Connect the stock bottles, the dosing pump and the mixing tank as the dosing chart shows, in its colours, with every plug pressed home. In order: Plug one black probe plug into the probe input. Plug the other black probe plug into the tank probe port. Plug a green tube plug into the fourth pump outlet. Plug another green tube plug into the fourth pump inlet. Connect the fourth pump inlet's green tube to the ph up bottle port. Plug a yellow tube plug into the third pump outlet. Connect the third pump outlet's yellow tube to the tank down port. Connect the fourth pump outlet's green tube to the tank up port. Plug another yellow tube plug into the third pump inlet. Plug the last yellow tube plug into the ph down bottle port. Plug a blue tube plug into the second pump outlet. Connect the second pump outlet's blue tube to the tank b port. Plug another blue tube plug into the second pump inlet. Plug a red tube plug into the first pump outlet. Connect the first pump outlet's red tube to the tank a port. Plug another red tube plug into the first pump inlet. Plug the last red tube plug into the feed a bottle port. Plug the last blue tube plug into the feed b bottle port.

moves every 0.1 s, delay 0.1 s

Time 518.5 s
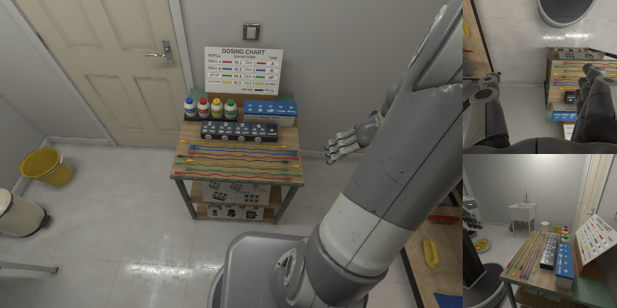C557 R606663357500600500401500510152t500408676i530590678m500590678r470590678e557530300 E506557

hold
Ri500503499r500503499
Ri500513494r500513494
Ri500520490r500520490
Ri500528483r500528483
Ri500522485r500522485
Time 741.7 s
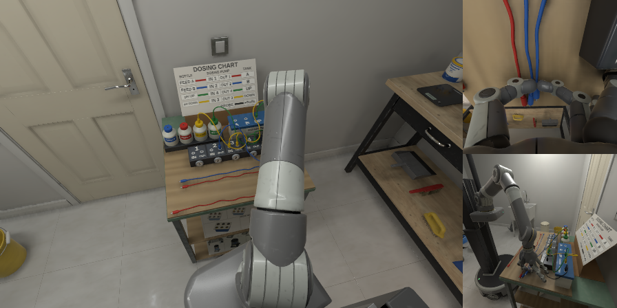C550 R566720426507600500487501599000t500483657i530620660m500504660r470619662e531579366 E472550

Rt500516491i500492506r500492506
Ri500492506r500492505
Rt500517491r500492505
Ri500492505m500476482r500492505
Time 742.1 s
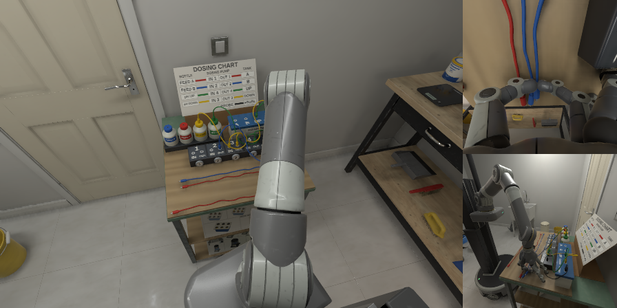C550 R566720427507600501487500599000t500483657i530617663m500504660r470612667e532579365 E472550

Rt500515492i500492505m500478484r500492505
Rt500513493i500492505m500481487r500492505
R500501498t500512494i500492505m500482488
R500497498m500481487r500495503
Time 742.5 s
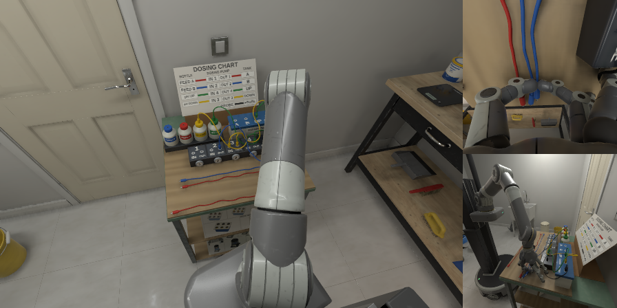C550 R566720427507600502487499599000t500484658i530613665m500505661r470608670e532578365 E472550

R500492498t500513493
R498487498i500494504m500480485
R497485499t500514492i500495503m500479485r500498501
R497490499i500495503m500478484r500498501
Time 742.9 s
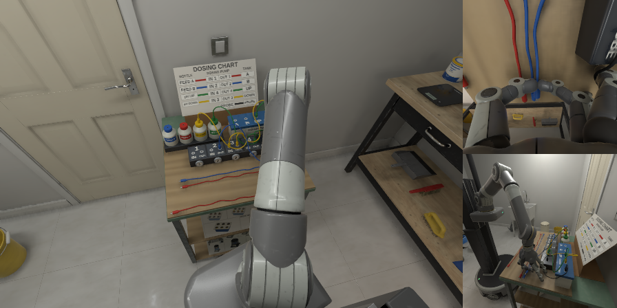C550 R566716426507600501487500599000t500484658i530606670m500505661r470603672e530575363 E472550

R498495500t500515491i500494503r500497501
Ri500495503m500477483r500497501
Rt500516490i500496503m500476482r500497501
hold
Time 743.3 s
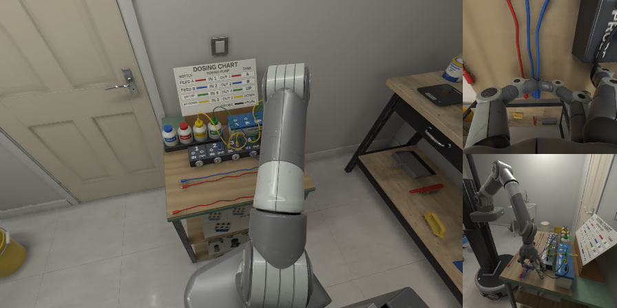C550 R565714426507600500487501599000t500485658i530601673m500505661r470600674e530574363 E472550

Ri500496502m500475481r500497501
hold
R500499500t500517489m500474480r500497501
R499497500500502500500i500498501r500498501
R498494502500504500500
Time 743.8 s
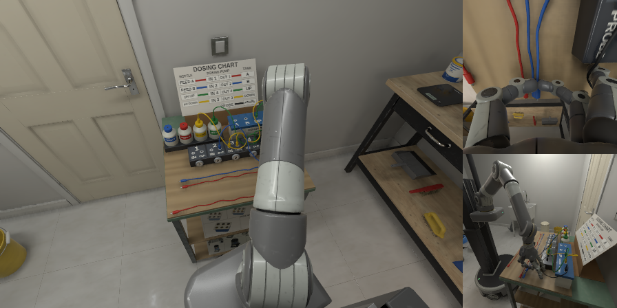C550 R565714426507600500487501599000t500485658i530597675m500505661r470596675e530574363 E472550

R494484505500510500500
R491472509500517500500
R488458513500524500500
R485448516500529500500e474487494
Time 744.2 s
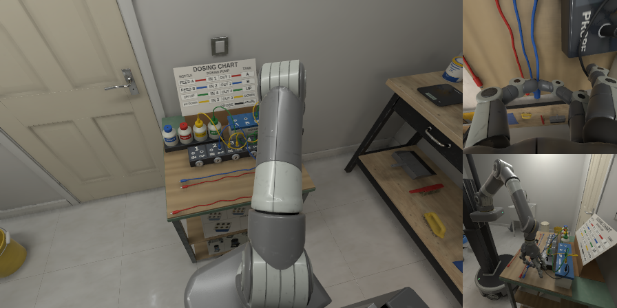C550 R562704429507600499508500600000t500485658i530595676m500505661r470595676e523570361 E472550

R484442518500532501500
R483441519501534503500
R484444518503534506500
R484450517507533509500
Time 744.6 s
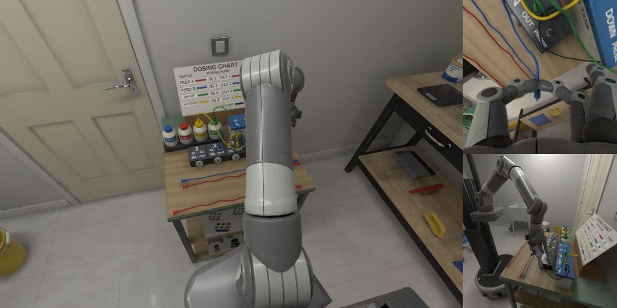C550 R556682436505600498549499587000t500485658i530595676m500505661r470595676e516565359 E472550

R484463516512533512500
R485476515516533513500
R484489515519533512500
R483497515521533510500
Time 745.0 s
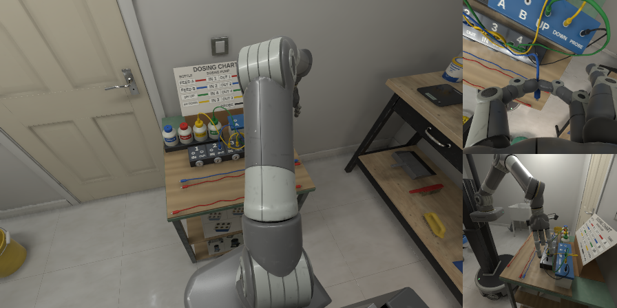C550 R548664445490597520589499546000t500485658i530595676m500505661r470595676e514554350 E472550

R483500513522531506500
R485501512521529503500
R488501509516523501500
R493502505510515499500
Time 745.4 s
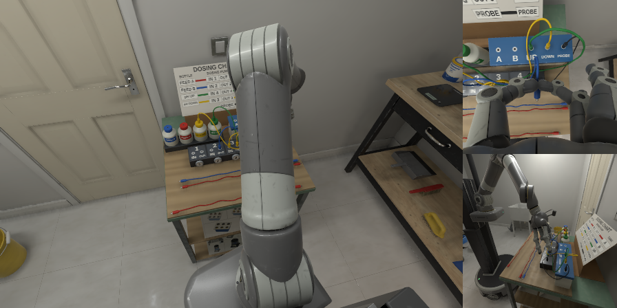C550 R542664451497587549600500506000t500485658i530595676m500505661r470595676e510547343 E472550

R496501504507509499500
R496501503506507499500
R496501503506507499500
R495501503505508499500
